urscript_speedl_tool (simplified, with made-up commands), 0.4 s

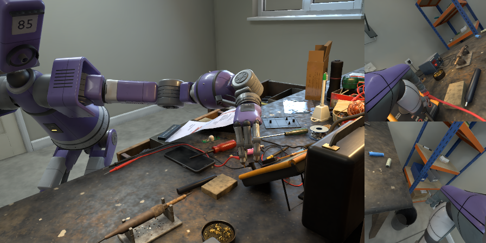R -615 316 605, 0 100 0, -16 0 -99, 96, tips 15 -12 123, 21 106 124, 4 106 125, -13 107 122. L 116 355 618, -6 89 -46, 18 46 87, 0, tips 15 -47 120, 17 -62 127, 7 -44 69, -13 -83 121. Camera 421, -3 37 93, 100 9 0

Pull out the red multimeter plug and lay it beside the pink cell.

right: speedl(in_tool([0.000, 0.000, 0.000, 0.00, 0.00, 0.00]), a=5)
right: rq_move(0)
right: set_thumb([0.000, 0.000, 0.000])
right: set_index([0.000, 0.000, 0.000])
right: set_middle([0.000, 0.000, 0.000])
right: set_ring([0.000, 0.000, 0.000])
left: speedl(in_tool([0.001, 0.013, -0.011, -0.01, -0.06, -0.13]), a=5)
left: rq_move(255)
left: set_thumb([0.000, 0.000, 0.000])
left: set_index([0.000, 0.000, 0.000])
left: set_middle([0.000, 0.000, 0.000])
left: set_ring([0.000, 0.000, 0.000])
